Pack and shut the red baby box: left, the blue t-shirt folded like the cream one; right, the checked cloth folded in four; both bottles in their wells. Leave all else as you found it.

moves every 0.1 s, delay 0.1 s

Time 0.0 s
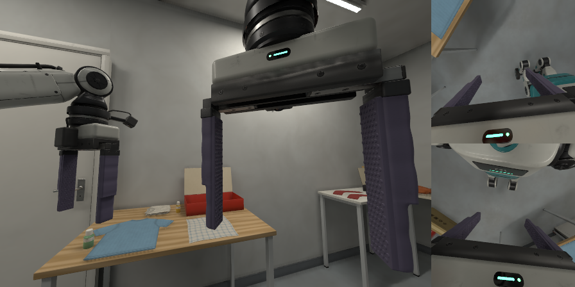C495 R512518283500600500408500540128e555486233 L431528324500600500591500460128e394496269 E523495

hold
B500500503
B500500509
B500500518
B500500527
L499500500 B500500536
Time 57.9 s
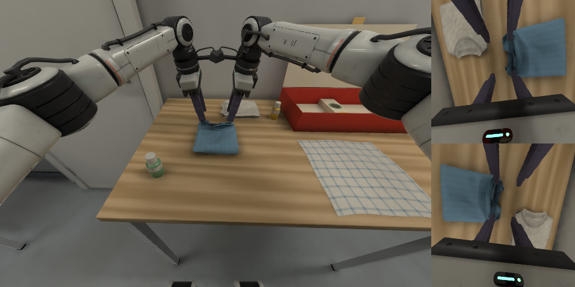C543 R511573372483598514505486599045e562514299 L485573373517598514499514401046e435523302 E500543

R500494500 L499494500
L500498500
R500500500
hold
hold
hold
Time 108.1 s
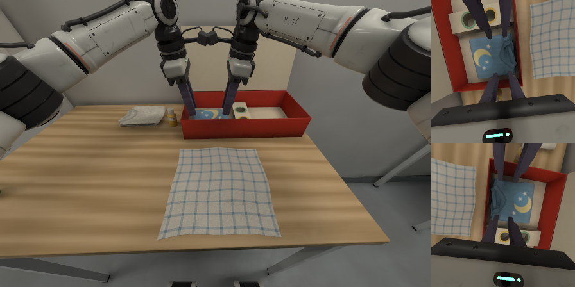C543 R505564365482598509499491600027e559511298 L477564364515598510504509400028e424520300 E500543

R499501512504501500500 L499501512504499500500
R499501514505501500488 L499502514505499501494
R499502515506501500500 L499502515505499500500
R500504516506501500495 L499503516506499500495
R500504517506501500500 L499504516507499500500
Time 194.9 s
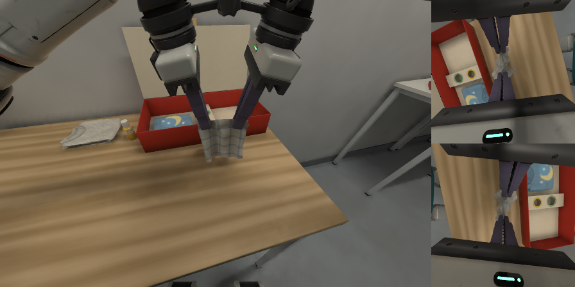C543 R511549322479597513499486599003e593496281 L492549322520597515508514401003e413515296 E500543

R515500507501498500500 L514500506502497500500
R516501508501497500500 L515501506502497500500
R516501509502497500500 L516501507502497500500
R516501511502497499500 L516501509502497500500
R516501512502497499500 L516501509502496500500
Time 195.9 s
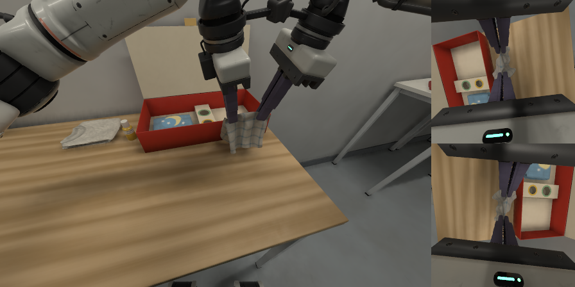C543 R527551335477596516487481597003e601504279 L509551332517596523521519404003e431513299 E500543

R510505525503497501500e499504503 L510505523503495500500
R507505527503497501500 L506505525503496500500
R502506527503498500500 L501506526503497500500
R498507527503499500500 L498507527503497500500e505500500
R495507528503500500500 L495508528503498501500
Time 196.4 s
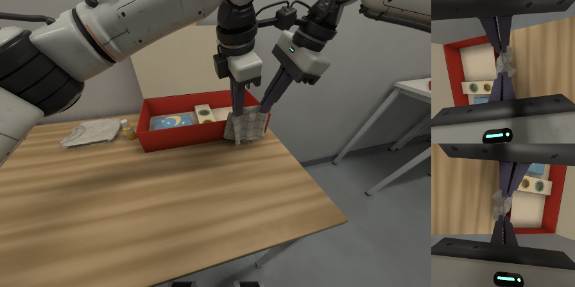C543 R531554349475595519482476595003e598506283 L513554345514595528528523407003e438513299 E500543

R495508529503500500500 L493508528503499501500
R494511527503500500500 L493511527
R494514525 L493514525502500500500
R495517523502501501500 L494518523
R495519522502501501500 L494520521502500500500
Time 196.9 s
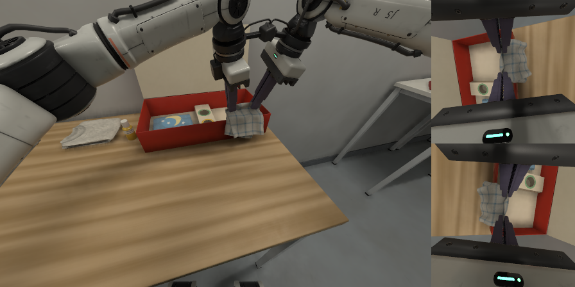C543 R528560363474594522482473595003e589510290 L510560360513594531529527408003e440517300 E500543

R495520521 L494521520
R495520520502500500500 L494520519502499501500
R496519519 L495519518
R497518517502501500500 L496518517
R496516517 L496516517501500500500
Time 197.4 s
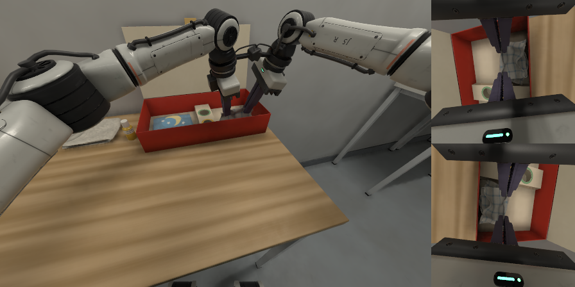C543 R525571374474594524483471594003e582517295 L507571370512593533529529409003e442524301 E500543

R496514517502500500500 L495514517502500500500
R496511517 L495511516
R496509516 L496509515
R497508515501501500500 L496507515501499500500
R497506515502501500500 L496506515502499501500
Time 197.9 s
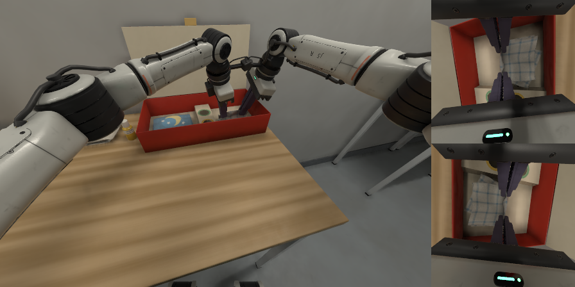C543 R523578383474593525483470594003e572522299 L505578379512593535529530409003e447527301 E500543

R497504514 L497505514
R497503512 L497504512
R499502507501500500500 L498502507
R500501503
hold
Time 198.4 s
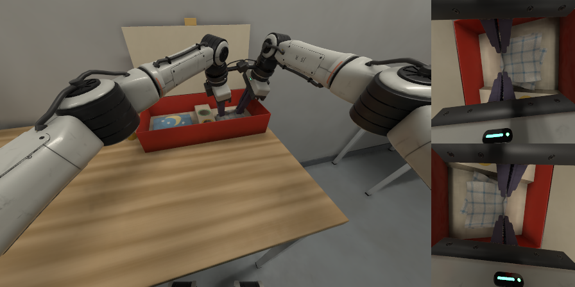C543 R521580389473593527484468593003e565524301 L503580385511593536529532410003e452528300 E500543

hold
hold
R500499502500500501510 L499499502501500500510
R499499504501500501516 L498499504501500500516
R499499505 L498499505
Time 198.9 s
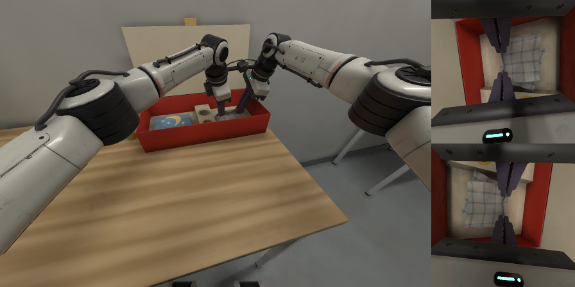C543 R521580390473592527484468593009e564524301 L503580386511592537529532410003e452528300 E500543

R499499505501500500516 L499498505501499500523
R497499505502500500500 L500498505502499500500
R498498506502501500500 L499499505502500501500
R499498505502501501500 L499499505502500501500
R498498504503500501500 L499498505503499501500
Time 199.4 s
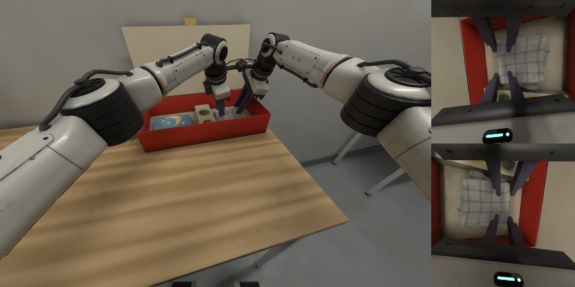C543 R521579393472591530485465592025e562524301 L502579389510591540530535411026e454527300 E500543

R499496504 L499496504
R500493503502501500503 L500494502502500500503
R500490500503501501500 L500490499502500500500
R501486497 L500486497502499501500
R502482493 L502482494e493488499
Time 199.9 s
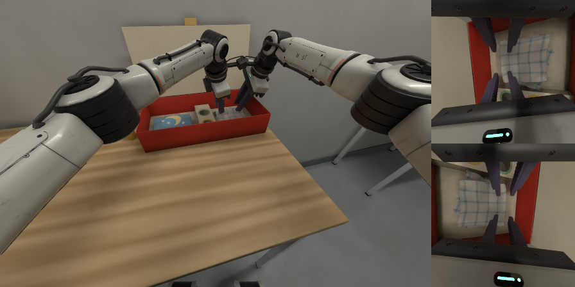C543 R521574393472590535486460591028e566522300 L502574389509590544530539413029e452526300 E500543

R502481491 L502481492501500500500e491487500
R502484491 L502484491
R501488492500500500500 L503488491
R502493495 L501493495
R501497498
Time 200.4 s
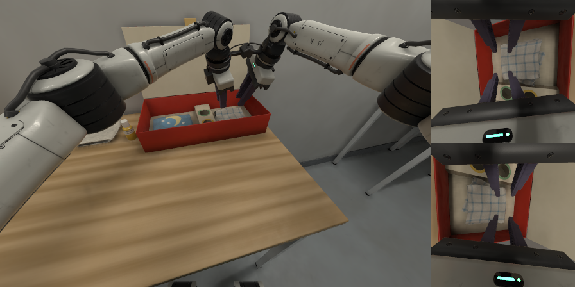C543 R521567389472589535486460591028e572517298 L503567385509589545530540414029e448521300 E500543

L500500500
hold
hold
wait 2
L500500499
hold
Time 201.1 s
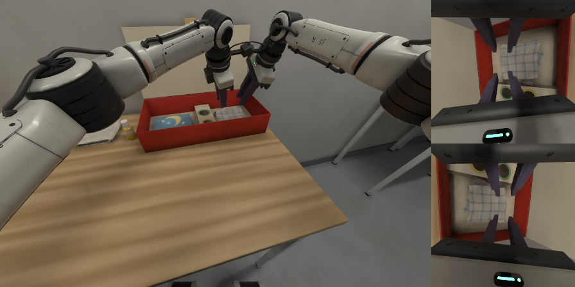C543 R522566389472589535486460591028e572517298 L503566385509589544530540414029e448521300 E500543

L500500500
hold
hold
R500500499 L497496498500499499500
R500500498499501500500 L494492496499497499500
R501500497498502500500 L490489494499496499500
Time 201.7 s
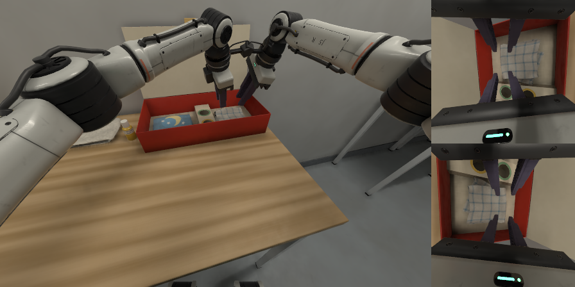C543 R522567389472590534486461591028e572517298 L502565384508589544533539414029e446520300 E500543

R502500496497502500500 L489489493499496498500
R502500495497502500500 L487488493500495498500
R501500494497502500500 L485487491499495498503
R502500493497503499500 L482487489499494498500
R502500493496504499500 L479488489499493498504
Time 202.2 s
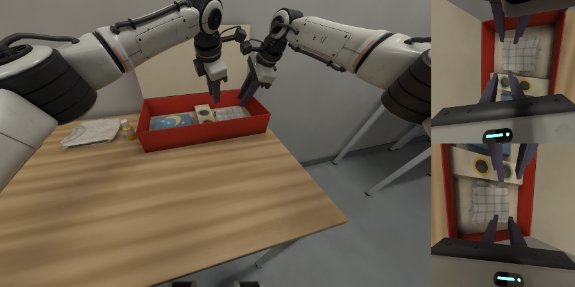C543 R522567386474592531491466594028e572516298 L494558379508589544542537417032e436517300 E500543

R502500492495508500500 L476489488499490497500
R502501491493512500500 L473490486499487496500e473492496
R503502489492514499500 L469490484499484496500
R502502488491515499500e491494500 L465490483498483497504
R503503487491516499500e492493500 L462490482498483497500
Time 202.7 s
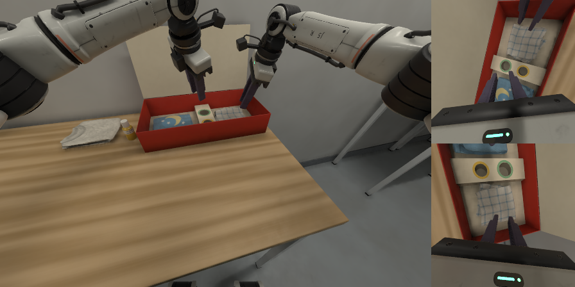C543 R524567380481595523512479597028e569514298 L478552371502590544565533431037e420514298 E500543

R503504487491517499500 L460491481499483496500
R503505487491517499500 L459494481499483496500
R503505488491516498500 L459496481498483496504
R503506489492516498500 L461498482499483495500
R502506490493516497500 L462500483500483494500
